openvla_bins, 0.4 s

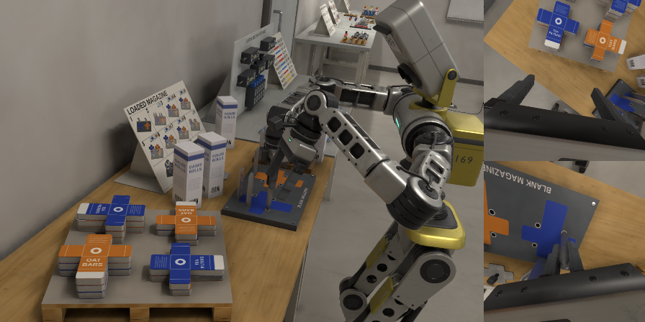R 89 66 1496, -8 91 40, 23 41 -88, 15. L 81 50 1155, -45 84 30, -17 -41 90, 110. Base. Camera 771, 9 -91 -40

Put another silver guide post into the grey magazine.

127 135 131 128 128 128 0 128 128 128 128 128 128 255 128 128 128
